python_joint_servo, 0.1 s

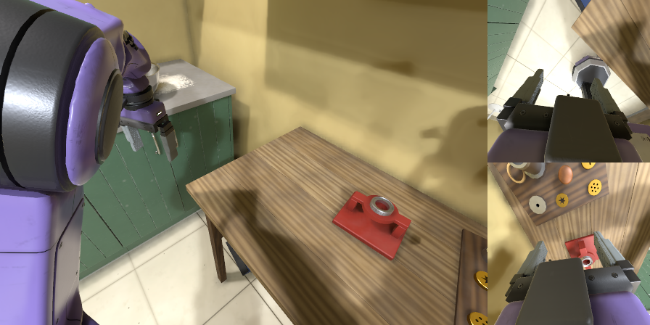R joints 153 41 25 84 101 103 -77, 526 -364 213, 0 1 -100, -86 51 0, 94. L joints 161 -16 -37 102 51 -87 -16, 441 388 216, 0 0 -100, 0 -100 0, 94. Torso joints 642. Base. Head 21 42. Camera 129 31 546, 70 27 -66, 36 -93 0
right.servo_j([2.677, 0.721, 0.442, 1.462, 1.771, 1.798, -1.346])
right.gripper.move(0.094)
left.servo_j([2.808, -0.284, -0.650, 1.788, 0.883, -1.513, -0.276])
left.gripper.move(0.094)
torso.move(0.642)
base.move(0.000, 0.000, 0.000)
head.move(0.372, 0.726)

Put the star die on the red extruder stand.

right.servo_j([2.680, 0.721, 0.443, 1.467, 1.770, 1.797, -1.342])
left.servo_j([2.811, -0.284, -0.652, 1.793, 0.882, -1.510, -0.281])
base.move(0.026, -0.001, -0.083)
